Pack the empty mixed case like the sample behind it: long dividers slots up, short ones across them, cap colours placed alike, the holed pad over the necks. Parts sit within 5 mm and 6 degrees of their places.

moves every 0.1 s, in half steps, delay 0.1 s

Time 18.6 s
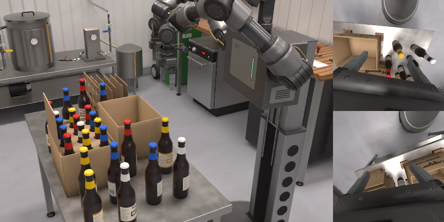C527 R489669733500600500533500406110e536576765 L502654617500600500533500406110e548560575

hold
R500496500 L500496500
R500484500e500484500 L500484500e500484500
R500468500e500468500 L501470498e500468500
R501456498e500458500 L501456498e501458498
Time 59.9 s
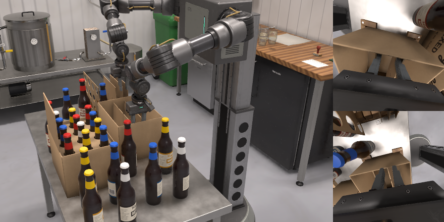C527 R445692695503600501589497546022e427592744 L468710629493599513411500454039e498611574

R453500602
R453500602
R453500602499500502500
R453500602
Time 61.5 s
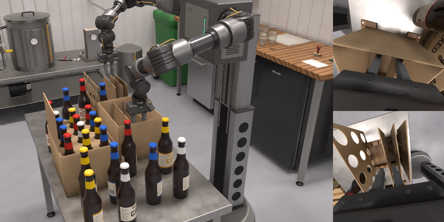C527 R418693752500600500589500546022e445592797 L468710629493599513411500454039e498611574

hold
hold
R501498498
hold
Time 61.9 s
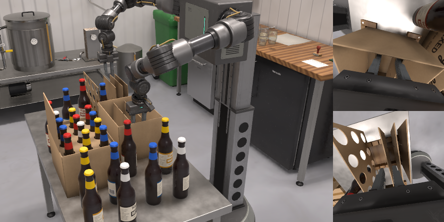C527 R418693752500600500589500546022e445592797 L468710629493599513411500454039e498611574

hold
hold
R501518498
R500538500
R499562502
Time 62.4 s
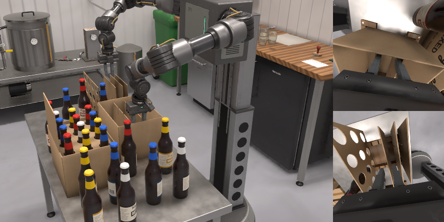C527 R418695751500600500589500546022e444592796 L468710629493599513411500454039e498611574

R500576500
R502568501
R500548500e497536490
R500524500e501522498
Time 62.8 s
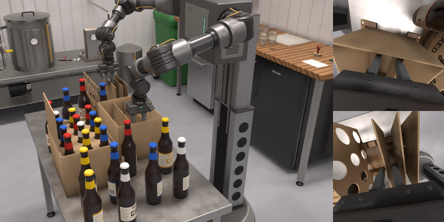C527 R418710752500600500589500546022e442600792 L468710629493599513411500454039e498611574

Re502508501
hold
R501498498500500500478
hold
hold
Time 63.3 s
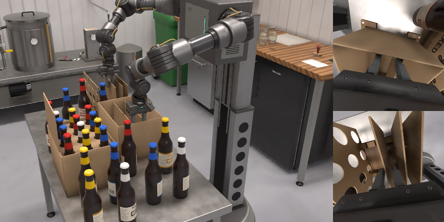C527 R418712752500600500589500546022e442603792 L468710629493599513411500454039e498611574

hold
hold
hold
hold
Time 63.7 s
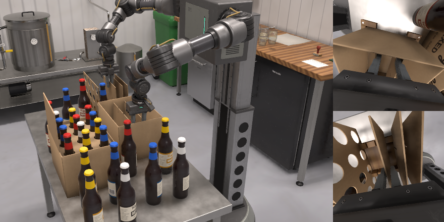C527 R418712751500600500589500546006e442602792 L468710629493599513411500454039e498611574

hold
R500496500
R500478500
R500452500
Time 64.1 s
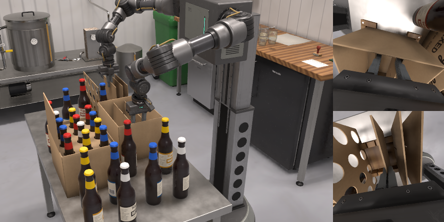C527 R418711751500600500589500546002e442602792 L468710629493599513411500454039e498611574

R501422498
R503400492500496500500
R508394479500486500500
R514396463500476500500
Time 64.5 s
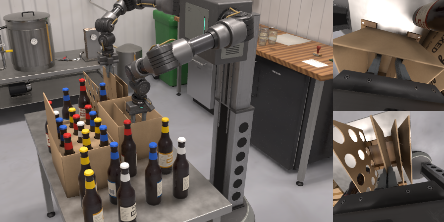C527 R418693750500600500588500548002e444595796 L468710629493599513411500454039e498611574

R519404450501468498500
R522410439501464498500e480440463
R522412435501462498500e478426455
R522410435500462500500e484420451
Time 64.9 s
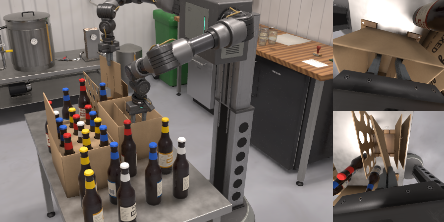C527 R422673739500600500574500568002e443585794 L468710629493599513411500454039e498611574

R524412436500462500500e490420453
R524412436500462500500e493418448
R522412435501464498500e496422448
R524418433501466498500e498432444
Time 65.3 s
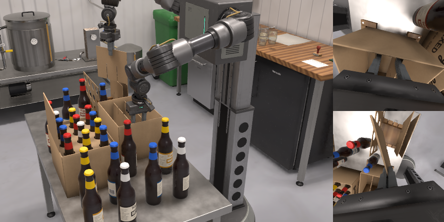C527 R428653725499600500551500586002e440567783 L468710629493599513411500454039e498611574

R526440427500464500500e495448442
R526464423500462500500e489464433
R527484421498462499500e487476426
R527496421498464499500
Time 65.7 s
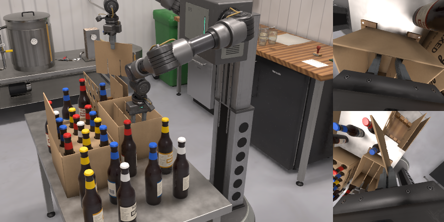C527 R433642710500600501526500596002e439555770 L468710629493599513411500454039e498611574

R527500421500466500500
R527500421500466500500
R527500418500468500500
R529502419498470499500
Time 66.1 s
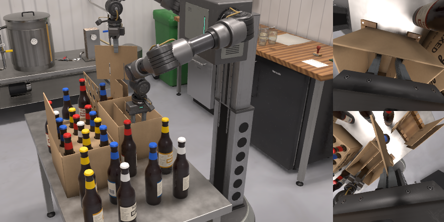C527 R439642693500600501500499600002e436552752 L468710629493599513411500454039e498611574

R529510419498472499500e500498418
R526524423500474500500e499506416
R524554433499478502500e493530418
R519580447497484500500e487554429
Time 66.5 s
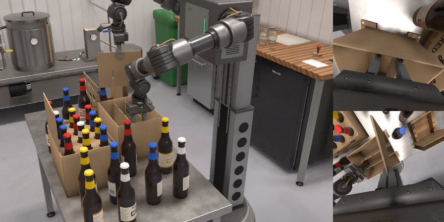C527 R445646675500600501480499598002e436553734 L468710629493599513411500454039e498611574

R509574470498490499500
R504552488
R501528498
R502514501499500502500
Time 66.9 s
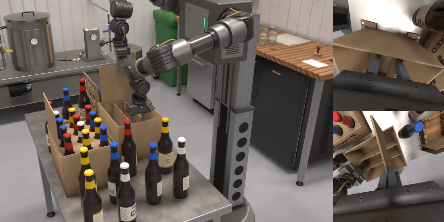C527 R447660669501600500474500596002e434562723 L468710629493599513411500454039e498611574

hold
R501500498
hold
hold
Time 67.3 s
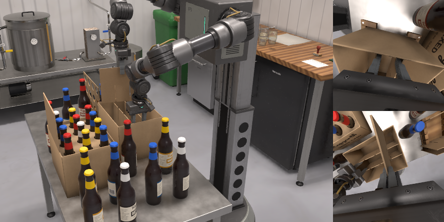C527 R448661669500600500474500596002e433564722 L468710629493599513411500454039e498611574

hold
hold
R502500501
R500500503
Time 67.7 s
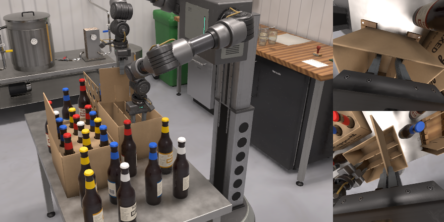C527 R447661669500600500474500596002e433564722 L468710629493599513411500454039e498611574

hold
hold
hold
R501516498500498500500
R501532498500494500500
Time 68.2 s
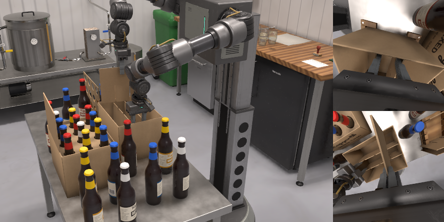C527 R447661670500600500474500596002e433564723 L468710629493599513411500454039e498611574

R500532500500484500500
R500520500500474500500
R502514501500474500500
R502510501500480500500
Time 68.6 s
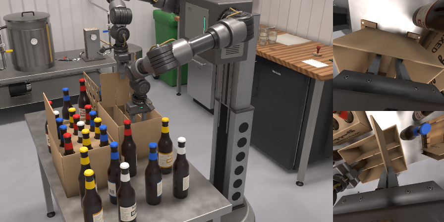C527 R447667669500600500463500593002e432568721 L468710629493599513411500454039e498611574

R500510500500490500500
R500514500500496500500
R500516500
R500516500
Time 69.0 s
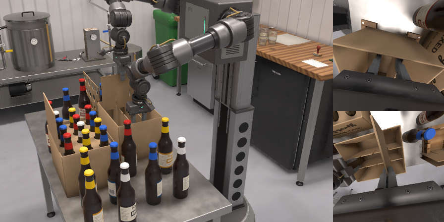C527 R448670670500600500454500589002e432570721 L468710629493599513411500454039e498611574

hold
hold
hold
R500530500e499516492
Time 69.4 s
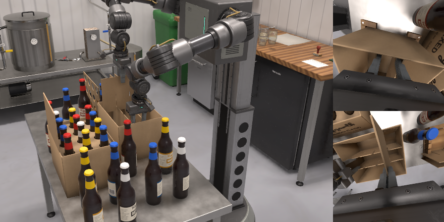C527 R447672670500600500454500589002e432572720 L468710629493599513411500454039e498611574

R500562500
R500576500
R500572500
R500556500
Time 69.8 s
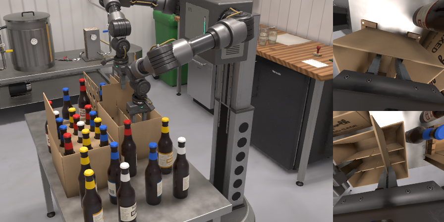C527 R448682669501600500454500589002e431579718 L468710629493599513411500454039e498611574

R502540501
R502530501
R502534501
R498554499
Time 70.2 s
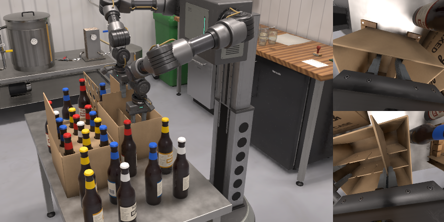C527 R448693670500600500454500589002e430587716 L468710629493599513411500454039e498611574

R498574499e503552485 Le500498500
R500576500e504558491
R500566500e504568501
R502548501e504556505
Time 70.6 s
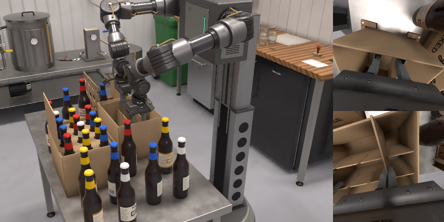C527 R447707669500600500454500589002e431598714 L468710629493599513411500454039e498611574

R502528501499500502514e503532502 L500496500
R500508500 L500478500
R500498500500500500500 L500454500500500500511
L501426498
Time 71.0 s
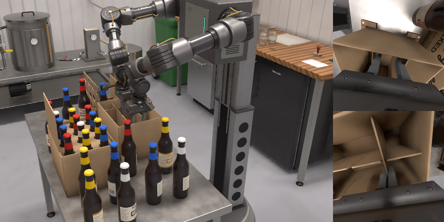C527 R447713670500600500454500589006e431606715 L468708629493599513411500454039e498609573

R503494500 L502402497500502500500
R503476500 L511394485498510499500e505416479
R500452500500500500506 L519400474498520499500e517414473
R499422502 L528426461498528499500
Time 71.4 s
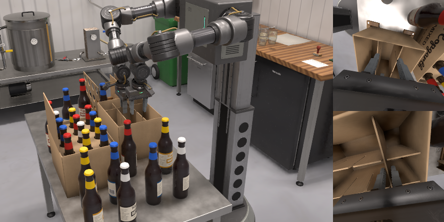C527 R448711670500600500454500589016e431604715 L469689628493599513410500456050e499595570

R498404506500504500500 L534454450498534499500
R496420519500512500500 L535480444497538498500
R492452539501520498500 L535496444497538498500
R486480557501528498500e490480555 L533500447496538499500
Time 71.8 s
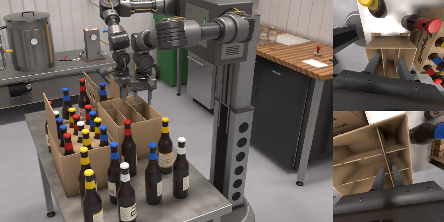C527 R447694671500600499458500591022e429592720 L476678618497599512402500479050e506585561

R482494569500534500500 L532500449497538500500
R483500574500538500500 L535502449497538500500
R485502575500538500500 L536502447496538499500
R484500573500538500500 L536500447496538499500
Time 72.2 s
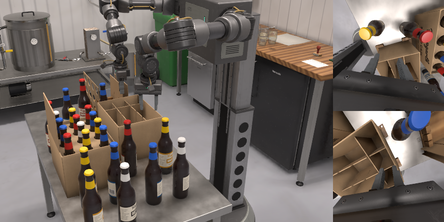C527 R444691685500600500481500598022e427589734 L483678607500599510400499508050e514584553

R483500574501538498500 L534500446497536500500
R482500573501538498500e507496572 L534500446497536500500e542488469
R482500573502538501500 L534500446497538500500e543486472
R484500573502538501500 L534498446497538500500
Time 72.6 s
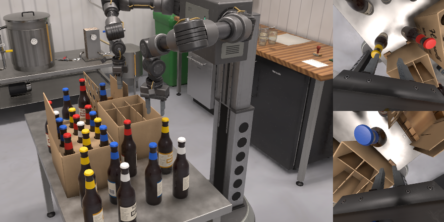C527 R440691701501600500509500600022e427590751 L491678595502600507406500535050e522582547

R484500573500538500500 L534498446497538500500
R483500574500538500500 L534500446496538502500
R482500573500538500500 L533500447498538503500
R482500573500538500500 L533500447499538502500
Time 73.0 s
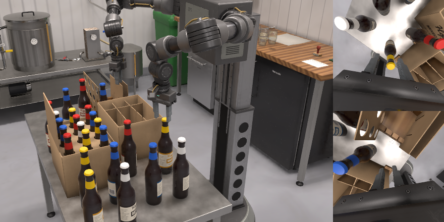C527 R436691717500600500537500593022e431590768 L498678583503600505420500560050e532580541

R483500572500536500500e528494567 L534500446497536500500
R484500573500538500500e532500568 L533500445496538502500
R483500572500538500500e537516571 L531500446498538503500
R485500575501538498500e541520569 L534500446499538502500
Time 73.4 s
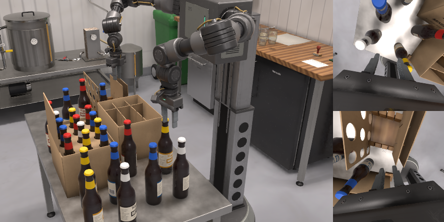C527 R432691732500600499562500578022e437590784 L505678572502600502440500580050e544580535

R483498574500538500500e539506558 L533498447499538502500
R483500572502536501500e537502554 L532500449499536502500
R483500564502534501500e533504546 L530500452498534503500
R489504546500524500500e527506532 L521504464499524502500
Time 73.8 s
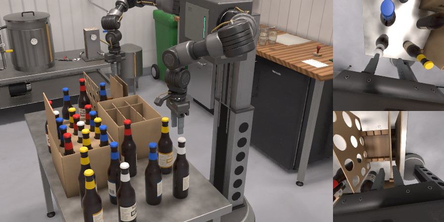C527 R428691749500600500582500558022e446592798 L513678560501600501465500594050e557581531

R493506527500514500500e513502517 L511502478499514502500
R496508512500506500500 L504502491500508500500
R497506508500504500500 L502502494500504500500
hold
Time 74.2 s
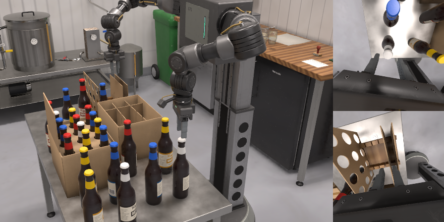C527 R426692756500600500588500547022e450593803 L516679555500600500478500597050e564581530

hold
hold
hold
hold
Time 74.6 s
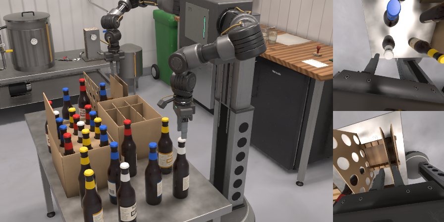C527 R426693756500600500589500546022e450593803 L516679554500600500478500598050e564582530

R500500497
hold
hold
hold
R500518500
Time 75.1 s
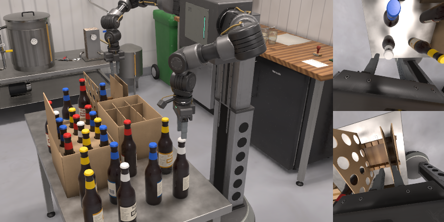C527 R426693756500600500589500546022e450593803 L516679554500600500478500598050e564582530

R499538502
R499562502
R499576502
R500568500
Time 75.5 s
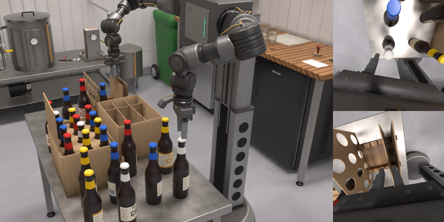C527 R426701756500600500589500546022e448596801 L516679554500600500478500598050e564582530

R500546500
R500524500
hold
hold
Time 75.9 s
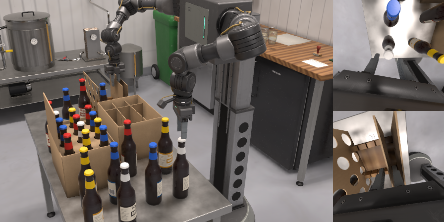C527 R426712756501600500589500546022e446602798 L516679554500600500478500598050e564582530

R500498500502500501478
hold
R500500500500500500500
hold
